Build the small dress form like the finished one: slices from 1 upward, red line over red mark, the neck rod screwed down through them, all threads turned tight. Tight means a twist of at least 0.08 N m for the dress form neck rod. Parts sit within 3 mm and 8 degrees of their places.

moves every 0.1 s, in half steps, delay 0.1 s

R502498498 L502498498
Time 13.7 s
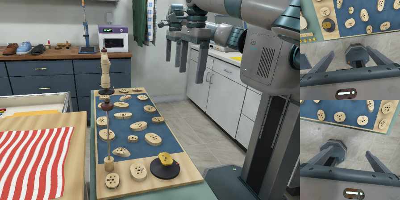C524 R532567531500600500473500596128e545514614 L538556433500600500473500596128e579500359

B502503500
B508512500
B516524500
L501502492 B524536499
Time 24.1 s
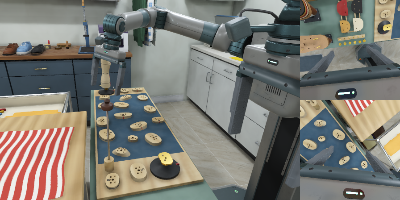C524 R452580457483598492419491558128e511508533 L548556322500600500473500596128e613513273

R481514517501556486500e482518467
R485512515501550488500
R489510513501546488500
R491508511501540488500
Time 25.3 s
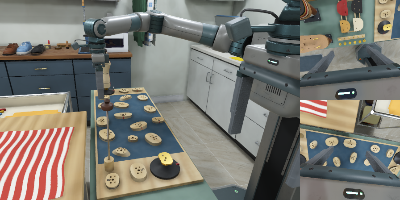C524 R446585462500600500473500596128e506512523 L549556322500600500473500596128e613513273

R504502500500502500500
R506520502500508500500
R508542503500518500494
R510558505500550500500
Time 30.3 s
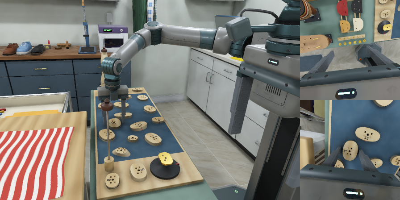C524 R461622458500600500596500528072e505526526 L549556322500600500473500596128e613513273

R502510500
R502510500
R502510500
R502508502
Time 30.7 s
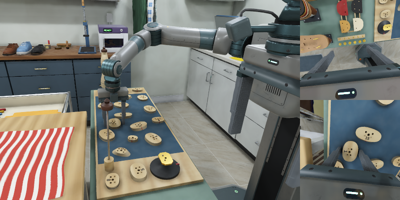C524 R461624458500600500596500528072e505527526 L549556322500600500473500596128e613513273

R502510502
R502498502
hold
hold
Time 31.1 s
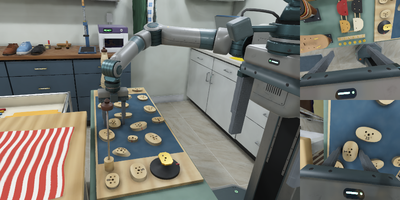C524 R461624458500600500596500528072e505528526 L549556322500600500473500596128e613513273

hold
hold
hold
R502498502500500500480
hold
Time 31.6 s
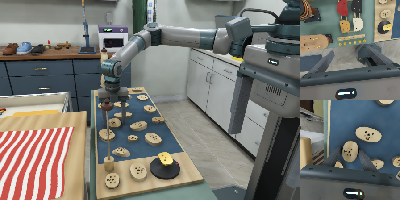C524 R461624458500600500596500528072e505527526 L549556322500600500473500596128e613513273

hold
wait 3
R506466494500492500500
R515432487500478500500
R530410466500446500500
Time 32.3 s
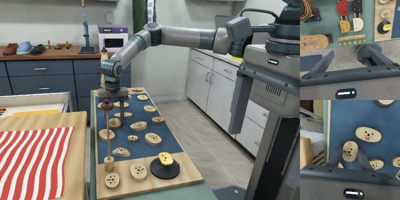C524 R461623458500600500596500528057e505527526 L549556322500600500473500596128e613513273

R548416449500416500500e497456480
R559438434500392500500
R561456430500382500500
R561474430500378500500
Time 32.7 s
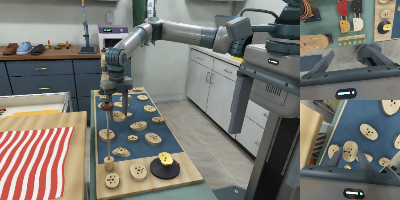C524 R469609449499600500570500571057e505519523 L549556322500600500473500596128e613513273

R559482434500376500500e487498455
R557488436500376500500e487494451
R557490438500374500500
R557490438500374500500
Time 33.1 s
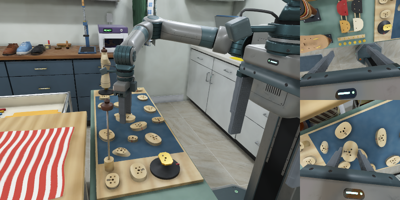C524 R479606437499600500504500600057e503518516 L549556322500600500473500596128e613513273

R556490440500374498500
R557488438500376498500e490502447
R557488438500376498500e490502441
R559488434500376500500e492496441
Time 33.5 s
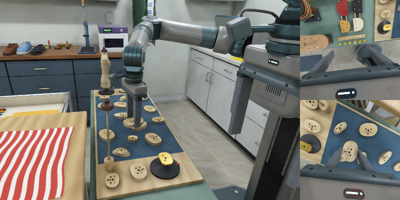C524 R488604427500600500436500576057e501518508 L549556322500600500473500596128e613513273

R563488428498376500500e493498435
R570492423498380500500
R572500419498388500500
R565516426500414500500
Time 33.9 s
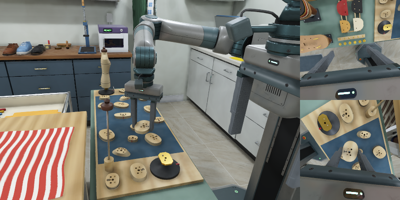C524 R499603414500600500401500514057e500518496 L549556322500600500473500596128e613513273

R552528442500444500500
R532532466500472500500
R517528485
hold
